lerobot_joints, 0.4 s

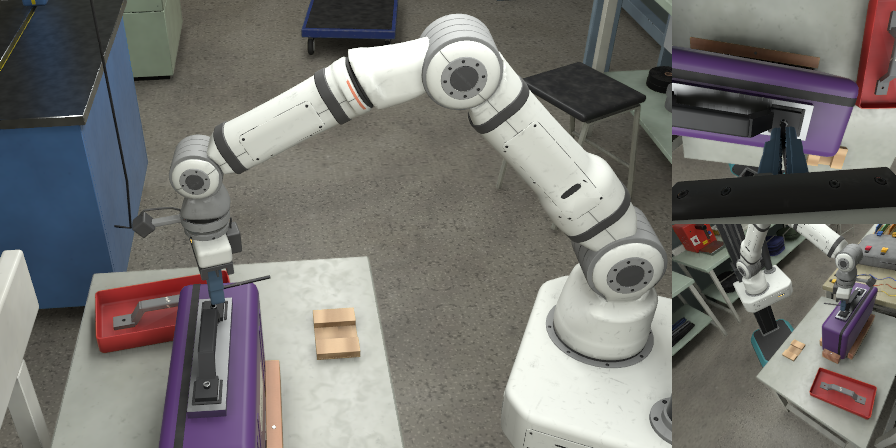R joints -24 35 84 0 62 163, 606 247 989, -1 0 -100, 66 -75 -1, 4. Torso joints 479. Base. Camera 61 1035 1793, 32 -74 -59, -92 -39 -2
{"j1.pos": -24.3, "j2.pos": 34.6, "j3.pos": 84.2, "j4.pos": 0.2, "j5.pos": 61.8, "j6.pos": 162.9, "grip.pos": 4, "t1.pos": 479.0, "forward.pos": 0.0, "left.pos": 0.0, "turn_left.pos": 0.0}

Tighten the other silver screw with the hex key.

{"j1.pos": -24.2, "j2.pos": 34.2, "j3.pos": 83.9, "j4.pos": 0.4, "j5.pos": 62.3, "j6.pos": 161.7, "grip.pos": 0, "t1.pos": 479.2, "forward.pos": -0.2, "left.pos": 0.0, "turn_left.pos": 0.0}
